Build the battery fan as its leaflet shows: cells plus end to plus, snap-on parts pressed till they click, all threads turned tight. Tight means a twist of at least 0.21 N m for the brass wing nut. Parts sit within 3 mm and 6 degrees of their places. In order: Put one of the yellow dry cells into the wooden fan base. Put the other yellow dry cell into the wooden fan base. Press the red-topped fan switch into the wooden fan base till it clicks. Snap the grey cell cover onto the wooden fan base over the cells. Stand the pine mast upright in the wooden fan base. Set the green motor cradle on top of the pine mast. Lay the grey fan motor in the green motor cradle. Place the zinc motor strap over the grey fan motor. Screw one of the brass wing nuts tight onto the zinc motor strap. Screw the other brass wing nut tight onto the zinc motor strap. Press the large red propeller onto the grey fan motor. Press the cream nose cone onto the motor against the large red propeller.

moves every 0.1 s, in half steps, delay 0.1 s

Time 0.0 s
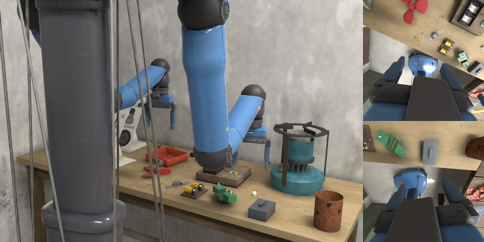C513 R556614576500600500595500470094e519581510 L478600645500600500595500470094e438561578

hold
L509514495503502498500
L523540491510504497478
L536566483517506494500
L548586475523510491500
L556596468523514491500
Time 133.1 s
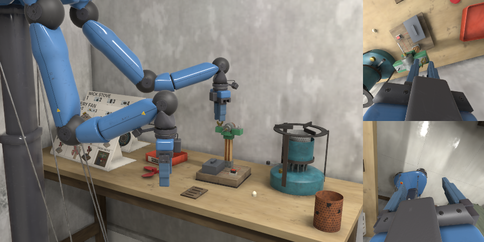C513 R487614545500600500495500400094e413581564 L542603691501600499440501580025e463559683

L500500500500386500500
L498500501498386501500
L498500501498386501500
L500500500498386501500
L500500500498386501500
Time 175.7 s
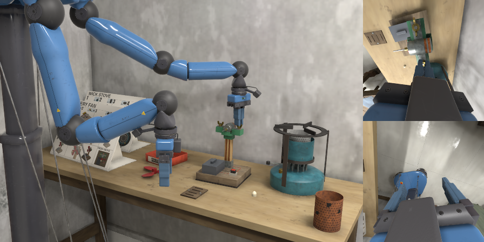C513 R487614545500600500495500400094e413581564 L561606680503600499590498543003e479540678

L500500500504618499500
L499500498502618499500
L500500500501616498500
L500500500503616497500
L498500501504616499500
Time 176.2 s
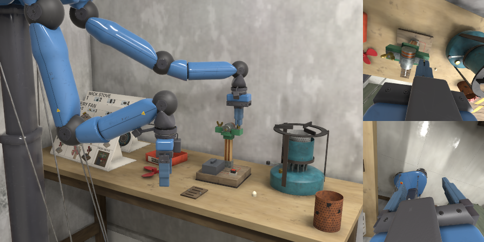C513 R487614545500600500495500400094e413581564 L561606680503600498578497437003e479540678

L500500500504616499500
L500502500501616498500
L500502500501616498500
L501502502503616497500
L501504502503616495500
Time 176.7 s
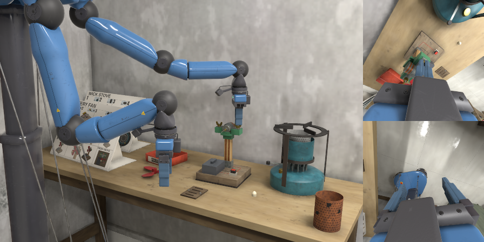C513 R487614545500600500495500400094e413581564 L561605679501600498477498403003e480539678

L500504500501616496500
L500504500501616498500
L500504500501616498500
L500504500501618498500
L500504500501616498500
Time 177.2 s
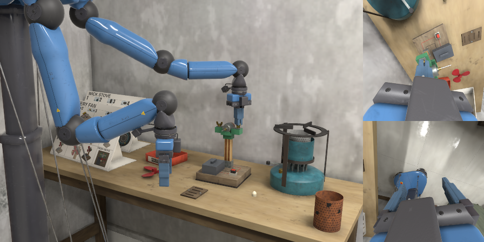C513 R487614545500600500495500400094e413581564 L561605680501600499402501479003e480539678

L500502500501616498500
L500502500501616498500
L500500500501616498500
L500500500501616498500
L502500499501608498500
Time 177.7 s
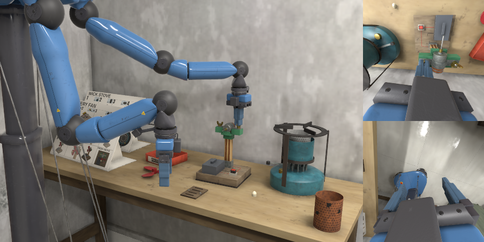C513 R487614545500600500495500400094e414581564 L561606680502600499439502579003e480539678

L502500499502566499500
L500500500502522499500
hold
hold
L502500499499500498522
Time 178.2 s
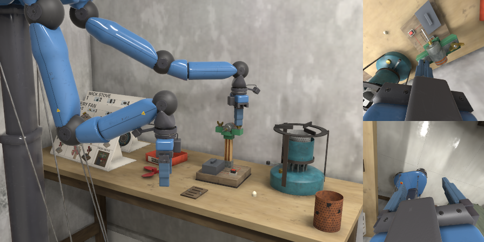C513 R487614545500600500495500400094e414581564 L561606680502600499475501597003e480539678

hold
hold
hold
L500500500
hold
L498498501500498500500
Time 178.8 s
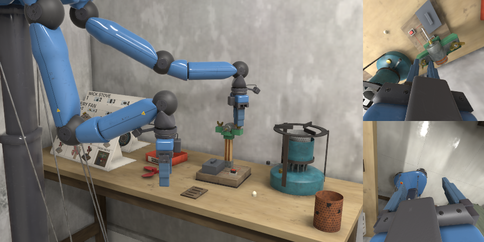C513 R487614545500600500495500400094e414581564 L561606680502600499475501597025e480540678

L498488501500490500500
L498480501498474501500
L498486501498436501500
L500496500499402502500
L500500500497390503500
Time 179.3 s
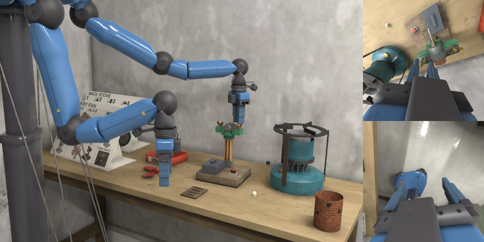C513 R487614545500600500495500400094e414581564 L560603680502600499442502581025e480540678

L500498500496386501500
L500500500498386501500
L500500500499386502500
L498498501497386503500
L498498501496386501500
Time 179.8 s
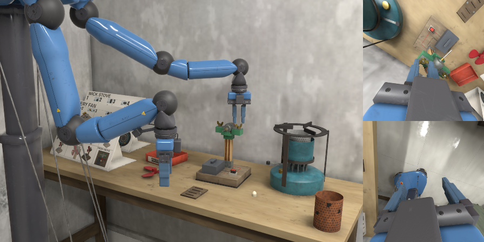C513 R487614545500600500495500400094e414581564 L561603680502600498401502486025e480540678

L500500500498386501500
L500500500499386502500
L500498500497386503500
L500498500496386501500
L500500500498386501500
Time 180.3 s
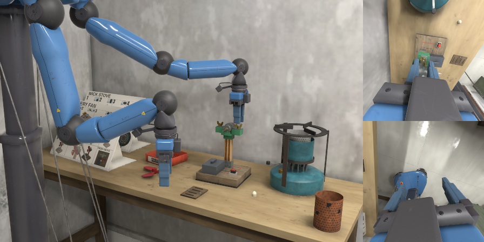C513 R487614545500600500495500400094e413581564 L561603680502600498468499405025e479540678

L500500500498386501500
L500498500496386501500
L498500501496386501500
L498500501497386503500
L500500500497386503500
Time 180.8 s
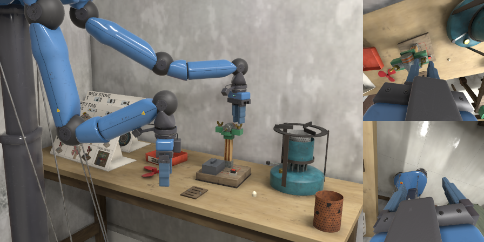C513 R487614545500600500495500400094e413581564 L561603680503600498570497429025e479541678

L502498499498386501500
L500498500498386501500
L498500501498386501500
L498500501498386501500
L499498498496386501500
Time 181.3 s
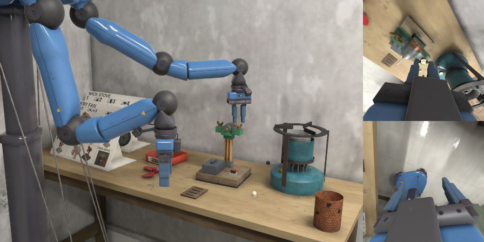C513 R487614545500600500495500400094e414581564 L561603680503600499595497531025e479541678

L500498500496386501500
L500500500497386503500
L500502500499394502500
L500510500500436500500
L500518500500486500476
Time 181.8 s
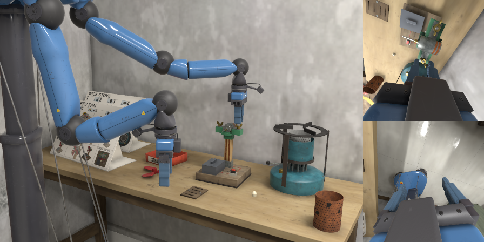C513 R487614545500600500495500400094e413581564 L561604680502600499524500597025e480540678

L498512501500546500500
L500502500501594498500
L500500500503614497500
L500500500504616499500
L499500498502616499500
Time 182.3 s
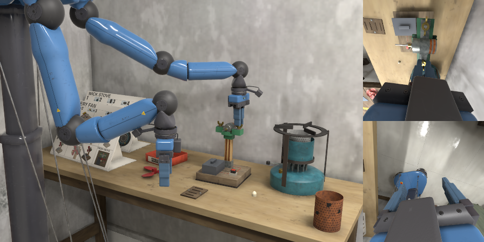C513 R487614545500600500495500400094e413581564 L561606680503600499579498561003e480540678

L499500498502616499500
L498500501502616499500
L498500501503618497500
L498500501503618497500
L500500500504616499500
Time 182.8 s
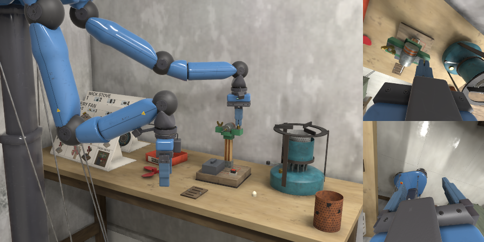C513 R487614545500600500495500400094e414581564 L561606680503600498589496455003e479541678

L500502500504616499500
L500502500503616497500
L501502502501616498500
L501502502503616497500
L501504502503616497500
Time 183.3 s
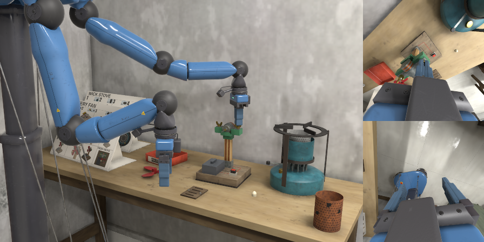C513 R487614545500600500495500400094e413581564 L561605680502600498488498401003e480539678

L500504500503616497500
L500504500501616498500
L500504500501616498500
L500504500501616498500
L500504500501616498500
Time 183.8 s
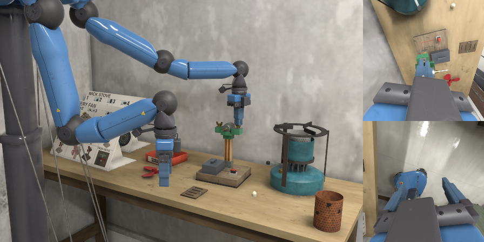C513 R487614545500600500495500400094e413581564 L561606680501600499409501458003e480539678

L500504500501618498500
L500502500501616498500
L500502500501616498500
L500502500501616498500
L500500500501616498500
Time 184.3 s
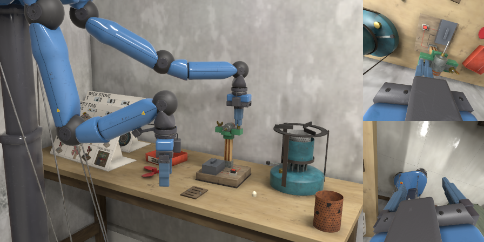C513 R487614545500600500495500400094e413581564 L561606680502600499423502564003e480539678

L500500500501608498500
L501500502502568499500
hold
L502500499
L502500499499500498500
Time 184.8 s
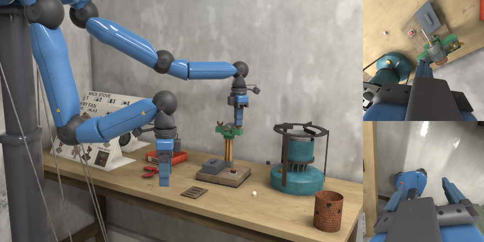C513 R487614545500600500495500400094e414581564 L560606680501600499475501597003e480539678

hold
hold
hold
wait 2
L502502499
hold
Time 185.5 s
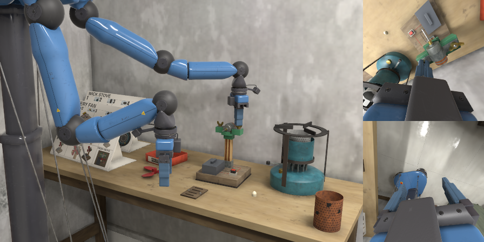C513 R487614545500600500495500400094e413581564 L561606680502600499475501597003e480539678

hold
L502502499499500498522
hold
hold
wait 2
L501500502
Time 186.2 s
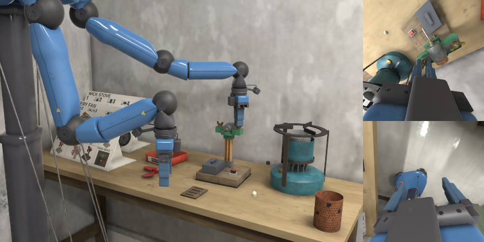C513 R487614545500600500495500400094e413581564 L561606679502600499475502597025e480539678

L499496502500498500500
L498488501500490500500
L498482501500474500500
L500486500498438501500
L499494498499404502500
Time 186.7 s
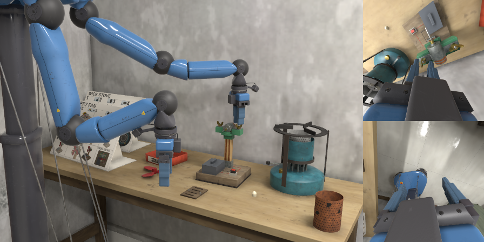C513 R487614545500600500495500400094e414581564 L561604680502600499451502587025e480540678

L500498500499390502500
L500500500496388501500
L500500500496388501500
L498500501499388502500
L498498501499388502500
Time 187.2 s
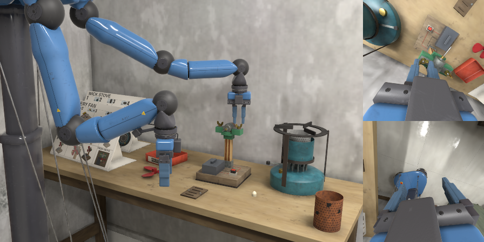C513 R487614545500600500495500400094e414581564 L561604680502600498400502499025e480539678

L500498500498388501500
L500500500498388501500
L500500500496388501500
L500500500496388501500
L500500500497388503500
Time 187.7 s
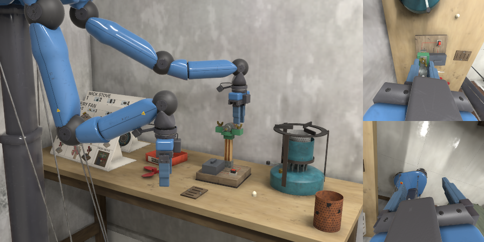C513 R487614545500600500495500400094e413581564 L561604680503600498454499411025e480540678

L500500500497388503500
L500500500498394501500
L498510501500434500500
L498518499500482500476
L499512498500522500500
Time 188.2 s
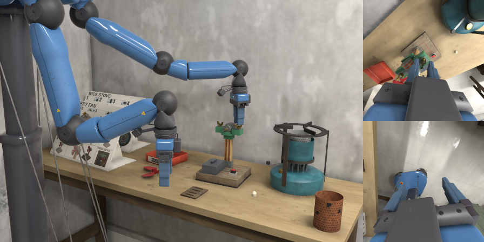C513 R487614545500600500495500400094e413581564 L561606680503600498524498403025e480540678

L500504500500548500500
L500500500502556499500
L500498500502556499500
L500498500502556499500
L500498500499556498500
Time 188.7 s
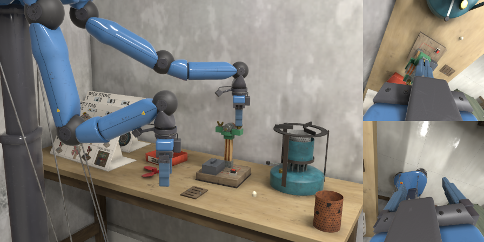C513 R487614545500600500495500400094e413581564 L561606680502600498474499403003e480539678

L500498500499556498500
L500500500502556499500
L500500500502558499500
L500498500501558498500
L500498500501556498500
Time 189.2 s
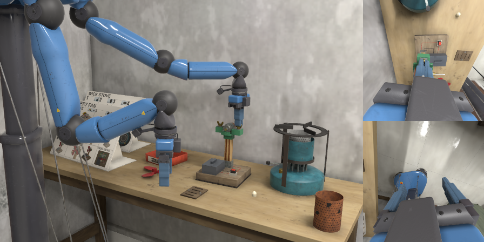C513 R487614545500600500495500400094e413581564 L561606680502600498427500431003e480539678

L500500500502556499500
L500500500502558499500
L500498500502556499500
L501498502502534499500
hold
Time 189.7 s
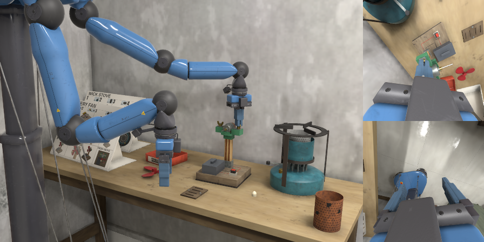C513 R487614545500600500495500400094e413581564 L561606679501600498405501470003e481538678

L501498502500506500500
hold
hold
L500498500502494499500
L500498500502486499522
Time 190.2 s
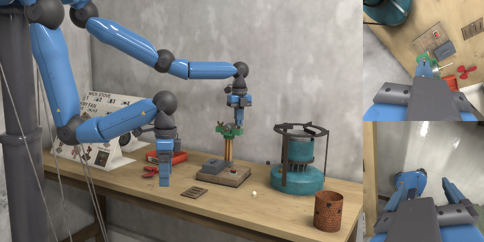C513 R487614545500600500495500400094e414581564 L561606680501600498405501469003e481538678

L500498500500488500500
L500500500500496500500
hold
hold
hold
hold
